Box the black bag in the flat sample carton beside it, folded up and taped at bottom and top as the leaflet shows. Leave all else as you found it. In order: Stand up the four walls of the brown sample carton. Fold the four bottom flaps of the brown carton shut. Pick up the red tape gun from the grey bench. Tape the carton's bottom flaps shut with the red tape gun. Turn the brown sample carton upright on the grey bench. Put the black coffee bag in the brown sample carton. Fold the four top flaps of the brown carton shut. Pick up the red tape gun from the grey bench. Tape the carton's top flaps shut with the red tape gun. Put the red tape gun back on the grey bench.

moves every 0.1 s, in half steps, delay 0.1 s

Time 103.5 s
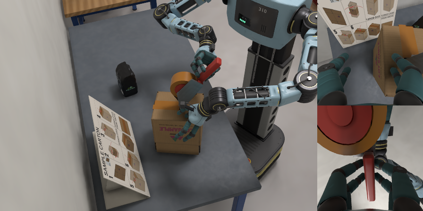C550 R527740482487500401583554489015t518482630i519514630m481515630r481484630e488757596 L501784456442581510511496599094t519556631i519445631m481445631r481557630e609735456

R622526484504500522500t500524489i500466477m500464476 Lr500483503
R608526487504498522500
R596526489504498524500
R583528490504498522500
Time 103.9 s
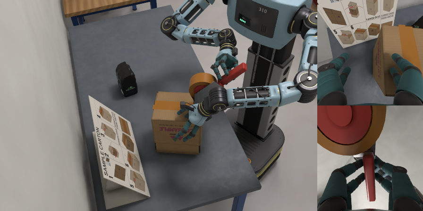C550 R546744480487500401575565490015t518482630i519513630m481515630r481484630e497763581 L501784456441580510511496599094t519556631i519445631m481445631r481556631e609735456

R571530492503498520500 Lr500483503
R555536493502498516500
R538540495503500514500
R521536499501500515500t500522490i499463476
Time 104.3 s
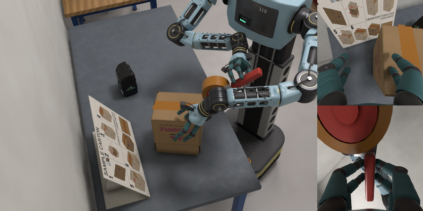C550 R559750478488500401566574492015t519484630i519515630m481515630r481484630e504767573 L501784456441580510511496599094t519556631i519445631m481445631r481556631e609735456

R508530499502500518500
R501524502503500527500
R496516499504500535500
R496510501505500538500
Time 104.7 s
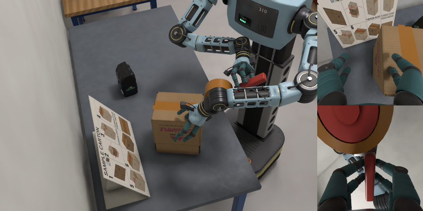C550 R561754478487500401559581492015t519484630i519515630m481515630r481484630e504767573 L501784456441580510511496599094t519556631i519445631m481445631r481555631e609735456

R496504499504500537500
Rt500519491m500464476r500537476
Lr500485502
R494498500502500512500
